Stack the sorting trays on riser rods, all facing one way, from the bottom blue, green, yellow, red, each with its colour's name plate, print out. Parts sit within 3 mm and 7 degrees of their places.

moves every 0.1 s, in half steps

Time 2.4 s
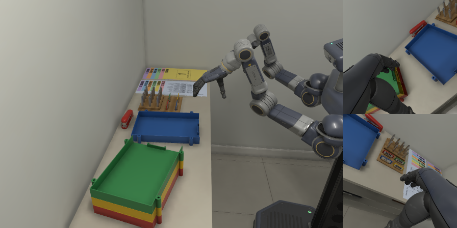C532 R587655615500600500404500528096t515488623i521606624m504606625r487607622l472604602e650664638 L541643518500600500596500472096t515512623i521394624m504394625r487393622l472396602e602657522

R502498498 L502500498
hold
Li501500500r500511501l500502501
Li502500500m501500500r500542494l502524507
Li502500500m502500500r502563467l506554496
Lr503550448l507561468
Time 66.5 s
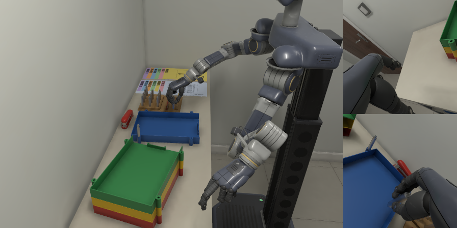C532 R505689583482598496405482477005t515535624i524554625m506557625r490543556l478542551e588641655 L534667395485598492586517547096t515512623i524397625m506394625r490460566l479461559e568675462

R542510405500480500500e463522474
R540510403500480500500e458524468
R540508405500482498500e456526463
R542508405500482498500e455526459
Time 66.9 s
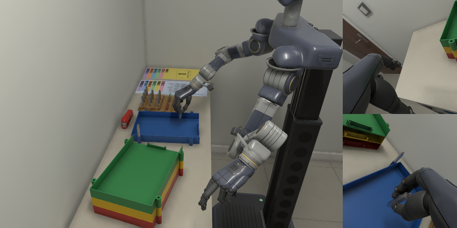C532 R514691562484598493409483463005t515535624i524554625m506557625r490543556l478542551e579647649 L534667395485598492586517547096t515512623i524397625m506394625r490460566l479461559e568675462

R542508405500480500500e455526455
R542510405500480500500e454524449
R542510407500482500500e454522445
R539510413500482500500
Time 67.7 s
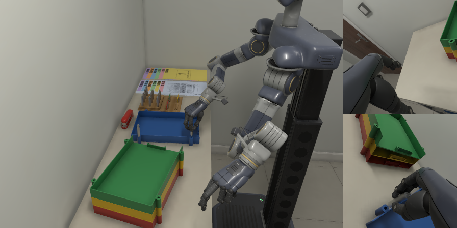C532 R525697534486599491417483446005t515535624i524554625m506557625r490543556l478542551e566656631 L534667395485599492586517547096t515512623i524397625m506394625r490460566l479461559e568675462

hold
hold
R500506500504500502500
R502516500506500503500
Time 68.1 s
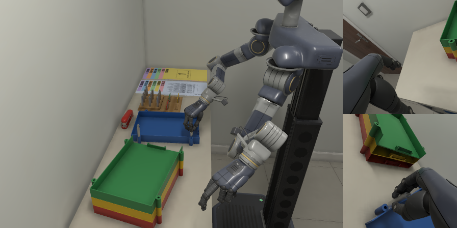C532 R525699534485599492418483446005t515535624i524554625m506557625r490543556l478542551e566656631 L534667395485599492586517547096t515512623i524397625m506394625r490460566l479461559e568675462

R504518500504500504500
R502516502502500502500
R502518502
R502518502
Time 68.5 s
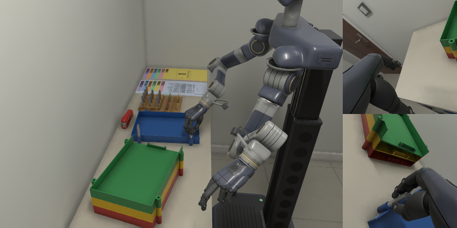C532 R525703534484599494418484445005t515535624i524554625m506557625r490543556l478542551e567658630 L534667395485599492586517547096t515512623i524397625m506394625r490460566l479461559e568675462

R502512502
hold
hold
hold
R502500502t500505499i499498500m500497499
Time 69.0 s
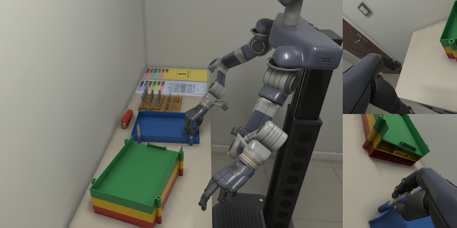C532 R525703534484598494418483446005t515535624i524554625m506557625r490543556l478542551e568658630 L534667395485598492586517547096t515512623i524397625m506394625r490460566l479461559e568675462

R502500500t500501500i500500501m500499500e492494499
Rt500498500i500501500m500502500
R502496502t500498500i500503499m500503500
R502480502t500497500i500505500m500504500
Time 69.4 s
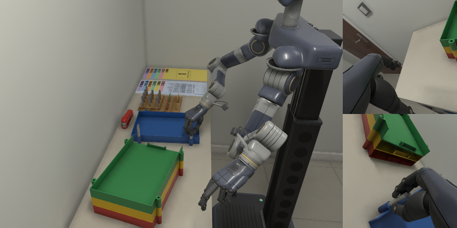C532 R525703534484599494418484446010t515533624i524556625m506559626r490543556l478542551e566658630 L534667395485599492586517547096t515512623i524397625m506394625r490460566l479461559e568675462

R502458502t500493500i500510500m500508500r500499502l500499501
R502440502500500500500t500494500r500497503l501497503
R499434506t500497500m500504500r500498506l500499504
R485446532500504500500r500499504l500499503e492470523
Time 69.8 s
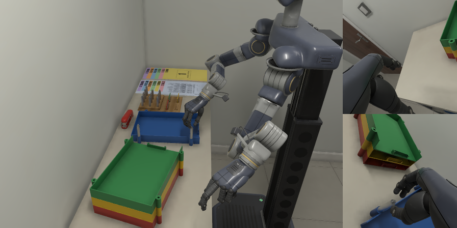C532 R525690535484599494418483446023t515527624i524565625m506566626r490540560l478540554e563654630 L534667395485598492586517547096t515512623i524397625m506394625r490460566l479461559e568675462

R470464562500510500500l500499506e515472547
R461484585498514500500r500501504e536474558
R458496595498516500500e547478561
R456502599498516500500i499501500r500500502e550480557
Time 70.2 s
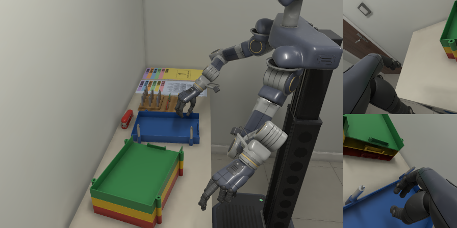C532 R516687553483598495412483455023t515527625i524566625m506566626r490541564l478539559e570648641 L534667395485598492586517547096t515512623i524397625m506394625r490460566l479461559e568675462

R454504597500514500500r500500502e548478549
R452504598500516502500r500499501e547478541
R452502598498516502500e542478536
R454502597498516500500e538478532
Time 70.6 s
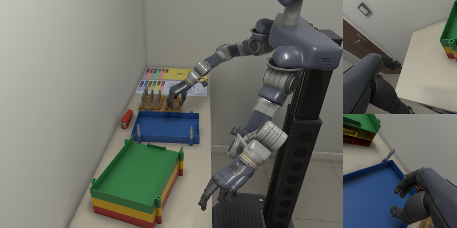C532 R505688574482598496408482466024t515527625i523567625m506566626r490540566l478539559e580643651 L534667395485599492586517547096t515512623i524397625m506394625r490460566l479461559e568675462

R454502597500516500500e531478527
R454502595500516502500e524476522
R454502595500514502500
R454502597498514502500
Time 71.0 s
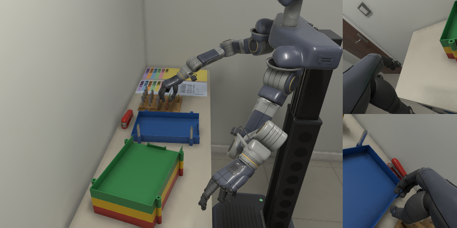C532 R494689595482598498405482476024t515527625i523567625m506566626r490540566l478539559e586638656 L534667395485598492586517547096t515512623i524397625m506394625r490460566l479461559e568675462

R454502597498516500500
R454502597500516500500
R454502595500516502500e497478506
R454502595500516502500e492478505
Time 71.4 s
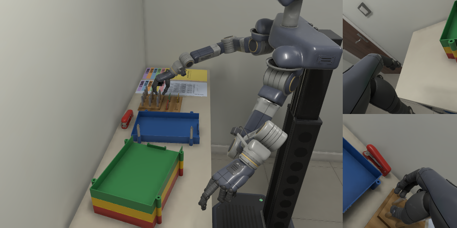C532 R483690617481598499402481489024t515527625i523567625m506566626r490540566l478539559e587634658 L534667395485598492586517547096t515512623i524397625m506394625r490460566l479461559e568675462

R456502595500516502500e488482501
R454502595500516502500
R454502595498516502500
R454502595498516502500
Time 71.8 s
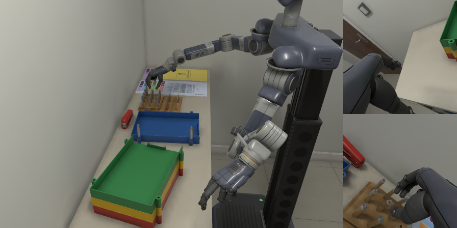C532 R473691638480598500402480501024t515527625i523567625m506566626r490540566l478539559e584631658 L534667395485598492586517547096t515512623i524397625m506394625r490460566l479461559e567675462

R454502593500516502500
R456502593500514502500e462498482
R459504587500514502500
R471514564502510502500
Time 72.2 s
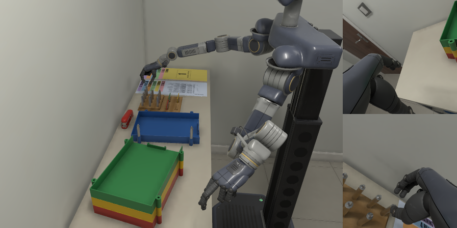C532 R463692658480598502403479511024t515527625i523567625m506566626r490540566l478539559e577631654 L534667395485598492586517547096t515512623i524397625m506394625r490460566l479461559e568675462

R488526534500506500500
R497518512
hold
hold
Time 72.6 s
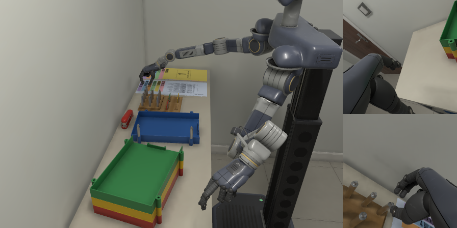C532 R462695660480598502403480512024t515527625i523567625m506566626r490540566l478539559e574634652 L534667395485598492586517547096t515512623i524397625m506394625r490460566l479461559e568675462

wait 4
R502498498
hold
hold
hold
R504514500
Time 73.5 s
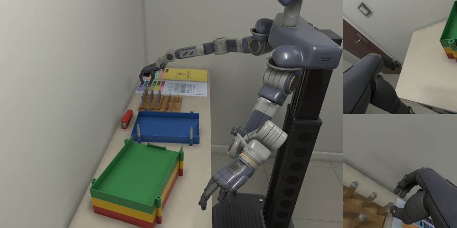C532 R462695660480598502403480512024t515527625i523567625m506566626r490540566l478539559e574634652 L534667395485598492586517547096t515512623i524397625m506394625r490460566l479461559e568675462

R504534500502500502500t500505500i500496500m500495500
R504548500i500495500m500494500
R504550500t500505500i500495500m500494500
R502544500t500505500i500495500m500494500
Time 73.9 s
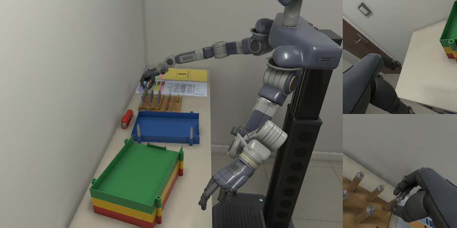C532 R462704660479598503403479512014t515532625i523562625m506561626r490540566l478539559e573639649 L534667395485598492586517547096t515512623i524397625m506394625r490460566l479461559e568675462

R502534500t500505500i500495500m500494500
R502518500t500505500i500495500m500494500
Rt500501499i500499499m500499499
Rt501506498i500498499m500498498
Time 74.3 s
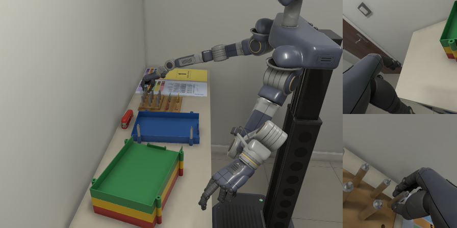C532 R462709660479598503403479512008t515534625i524558626m506556626r490540566l478539559e572642647 L534667395485598492586517547096t515512623i524397625m506394625r490460566l479461559e568675462

Rt501511496i499496498m500496497r500500497l501501498
Rl501501497
Ri499495498r500500497
R502496500r500500497l501501498
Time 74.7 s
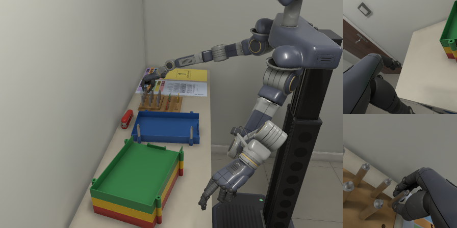C532 R462709660479598503403479512006t515536624i524559625m506556625r490540563l479540557e572642647 L534667395485598492586517547096t515512623i524397625m506394625r490460566l479461559e568675462

R502482500r500500497l501501498e499484508
R502464498r500500497l500500498
R504442496500496500500r500500497l500500498
R503424490500492498500
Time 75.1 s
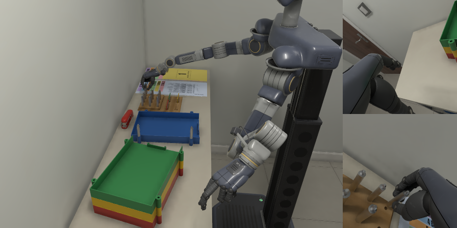C532 R462703660479598503403479511006t515536624i524559625m506556625r490540559l479540554e573638650 L534667395485598492586517547096t515512623i524397625m506394625r490460566l479461559e568675462

R504410481500486498500r500501498l500501498
R505410467500482498500e504460518
R506440441500482498500e503468512
R507476413500482498500r499501499l500501498e498482504
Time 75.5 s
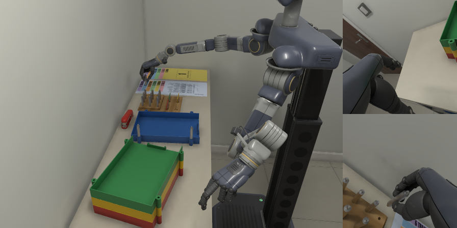C532 R462686652480598501402480500005t515536624i524559625m506556625r491541557l479541552e575630654 L534667395485598492586517547096t515512623i524397625m506394625r490460566l479461559e568675462

R507496399500482498500e494490499
R505496397500482500500e485496494
R507498399500482498500r500501499e485494492
R507502399498482498500e479496488
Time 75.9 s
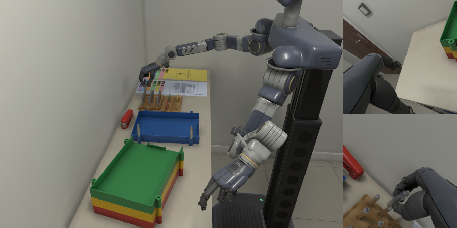C532 R464685630482598499403482486005t515536624i524559625m506556625r490542556l478542551e574628653 L534667395485598492586517547096t515512623i524397625m506394625r490460566l479461559e568675462

R507508399500482498500e478502484
R508516403500482498500e476508480
R506530409500482498500e471516475
R505542419500482500500e473526473
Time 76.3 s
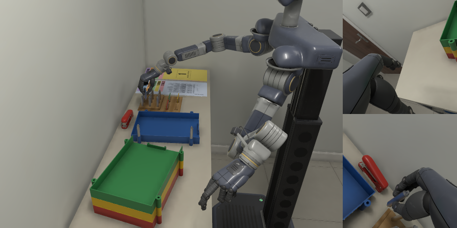C532 R465689609483599496405483473005t515536624i524559625m506556625r490542556l478542550e568629650 L534667395485598492586517547096t515512623i524397625m506394625r490460566l479461559e568675462

R505544449e484524480
R506538479
R504522496
hold
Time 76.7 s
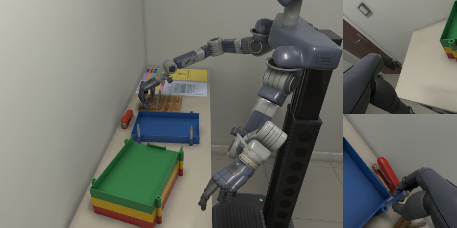C532 R465697601484599495407483469005t515536624i524559625m506556625r490542556l478542550e566633646 L534667395485599492586517547096t515512623i524397625m506394625r490460566l479461559e568675462

hold
hold
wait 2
R504498502t502509498i499494499m500497499r500501500
hold
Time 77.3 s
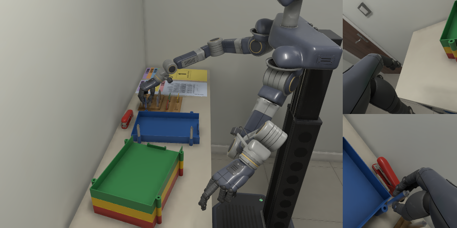C532 R465697601483598495407483469006t515536624i524559625m506556625r490543556l478542550e566633647 L534667395485598492586517547096t515512623i524397625m506394625r490460566l479461559e568675462

hold
R502498502
hold
hold
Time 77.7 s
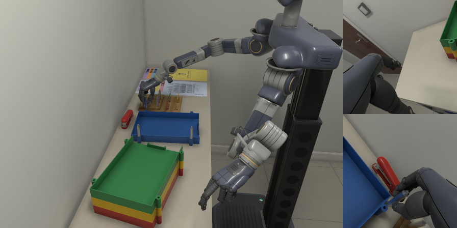C532 R465697602483598495407483469005t516536624i524559626m506556625r490543556l478542550e566633647 L534667395485598492586517547096t515512623i524397625m506394625r490460566l479461559e568675462

R502502502498500500500t501506498i498495498m500498499l500500501
R502506502496500500500r500500501
R502506504496500500500
R504506504496500500500r500499501
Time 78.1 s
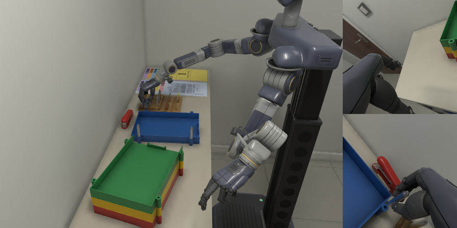C532 R465699602483598493407482469006t516536624i523558625m506556625r490543557l478542551e567635647 L534667395485598492586517547096t515512623i524397625m506394625r490460566l479461559e568675462

R504506502496500500500
R502508502496500500500
R502510502
R502512500
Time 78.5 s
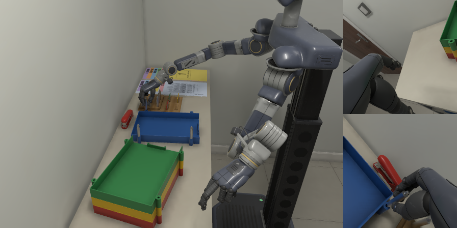C532 R465701603483598491407481470006t516536624i523558625m506556625r490542557l478542551e568637646 L534667395485598492586517547096t515512623i524397625m506394625r490460566l479461559e568675462

R502516500
R502518500
R504512500
hold
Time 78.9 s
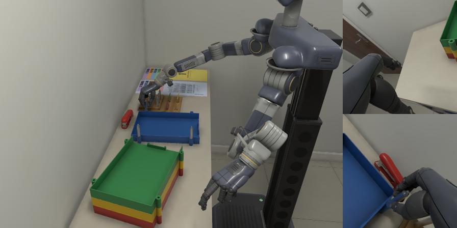C532 R465703602483598491407481470006t516536624i523559625m506555625r490542557l478542551e568639645 L534667395485598492586517547096t515512623i524397625m506394625r490460566l479461559e568675462

Rt501508497m500499500
Rt501509497m500498500r500501499
R502502502t501507498i499496499
R502500502t500502500i500498500m500499500r499500500
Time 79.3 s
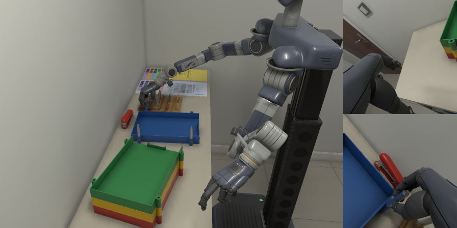C532 R465703602483598491407481470006t516536624i523559626m506556626r490543557l478542551e568639645 L534667395485598492586517547096t515512623i524397625m506394625r490460566l479461559e568675462

Rt500499500i500501500m500501499r500499501
R502498500t500498500i500502499m500502499
R502496500t500497500i500503500m500504500
R502478500t500496500i500504500m500505500
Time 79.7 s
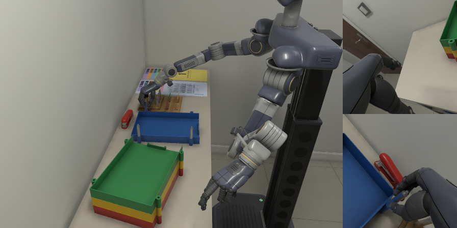C532 R465703602483598491407481470012t516533624i524562626m506559625r490542558l478542551e568639645 L534667395485599492586517547096t515512623i524397625m506394625r490460566l479461559e568675462

R504456502t500494500i500506500m500508500r500500502l501498503e499476510
R504440502i500504500m500507500l500499503e498462514
R505434506r500498506l500499504e500464514
R516446533500504500500e521474524
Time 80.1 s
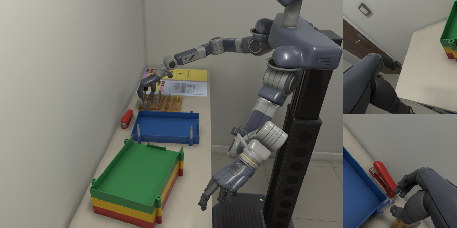C532 R466690604483598491407481470023t516528624i524566626m506566625r490541562l478540555e568632648 L534667395485598492586517547096t515512623i524397625m506394625r490460566l479461559e568675462

R529464563500510502500r500499505e542484534
R539488586500514502500r500500502l500500502e554492536
R543504598502514502500r500500502e560504532
R543510600502514502500e561506528
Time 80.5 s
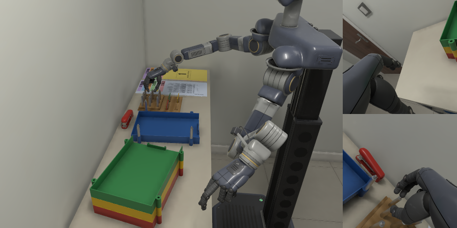C532 R474688623481598494404480479024t515528624i524566626m506566625r490540566l478540557e580630656 L534667395485598492586517547096t515512623i524397625m506394625r490460566l479461559e568675462

R543512598502514502500l501499502e561506524
R543512598502516500500e554508518
R540512592502514500500e552506515
R529520563502510502500e533512507
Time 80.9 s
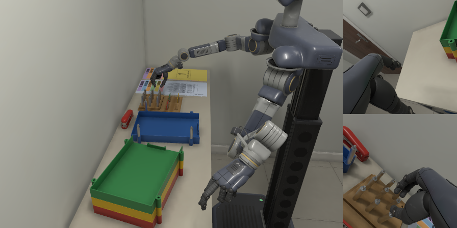C532 R482691644479598497403479490024t515528624i524566626m506566625r490540566l479539559e592632661 L534667395485598492586517547096t515512623i524397625m506394625r490460566l479461559e568675462

R518528532502506500500
R507520511
hold
hold
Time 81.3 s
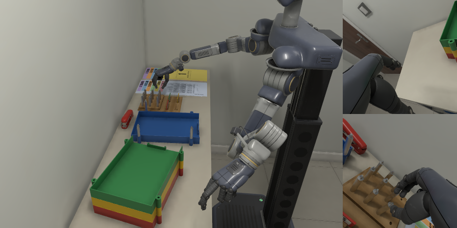C532 R483695646480598498402480491024t515528624i524566626m506566625r490540566l479539559e595634661 L534667395485598492586517547096t515512623i524397625m506394625r490460566l479461559e567675462

hold
hold
hold
R502518500
R504536500500500502500t500504500i500495500m500496500
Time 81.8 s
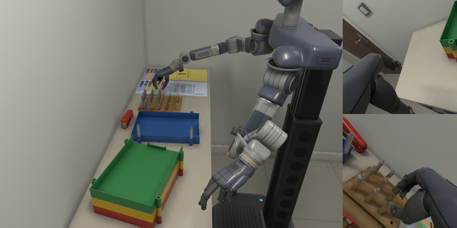C532 R483698646480598498402480491023t515528624i524566626m506566625r490540566l479539559e594635660 L534667395485598492586517547096t515512623i524397625m506394625r490460566l479461559e567675462

R504548500t500505500i500494500
R502550502i500494500m500496500
R502544500t499504500i500494500m500495500
R502534498t499504500i500494500e493516491
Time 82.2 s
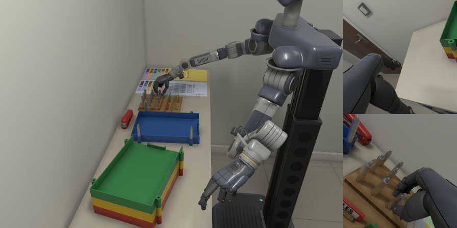C532 R483708646479598498403479491011t515533624i524559626m506560625r490540566l479539559e594642658 L534667395485598492586517547096t515512623i524397625m506394625r490460566l479461559e567675462

R502518498t500504500i500494499m500495500e493506495
R502506500500500500500t501500500i500493499m500495500e496500498
Rt500502499i500498499m500500499
Rt501508498i499497499m500499499r500500499l500500499
